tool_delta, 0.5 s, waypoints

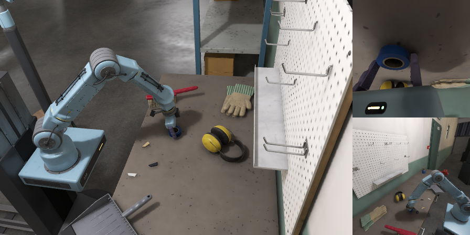R -88 1004 1065, 20 98 0, 3 0 100, 72. Base. Camera 1024, -5 67 74, 100 8 0

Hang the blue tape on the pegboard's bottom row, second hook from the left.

R500500502501499499500
